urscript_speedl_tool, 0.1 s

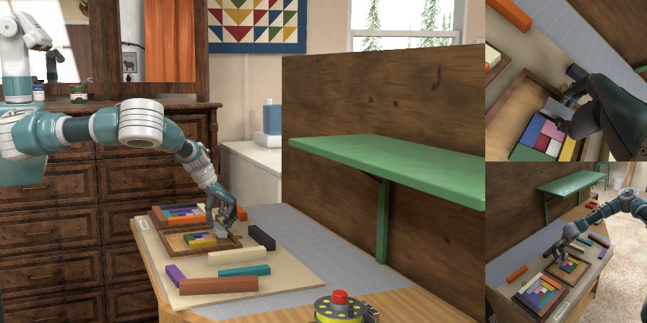R -79 458 1409, -17 98 -7, 94 18 30, 21, tips 15 28 124, 24 63 125, 6 64 125, -10 43 56, -22 42 50. Base. Camera 517, 0 19 98, 100 1 0

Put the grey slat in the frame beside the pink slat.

speedl(in_tool([0.004, -0.001, 0.046, 0.00, 0.00, 0.00]), a=5)
rq_move(240)
set_thumb([0.000, 0.000, 0.000])
set_index([0.000, 0.000, 0.000])
set_middle([0.000, 0.000, 0.000])
set_ring([0.000, 0.000, 0.000])
set_little([0.000, 0.000, 0.000])
set_base([0.000, 0.000, 0.00])
